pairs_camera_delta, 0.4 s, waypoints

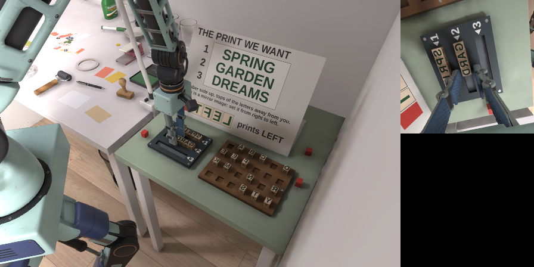R -72 4 886, 1 71 71, -55 59 -58, 28. Base. Camera 673, -1 -70 -71

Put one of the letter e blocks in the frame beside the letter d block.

position x=+5 y=-15 z=-17 rotation rx=+0.0 ry=+0.2 rz=-0.1 grip=+1 | base forward=+0 left=+0 turn_left=+0.0
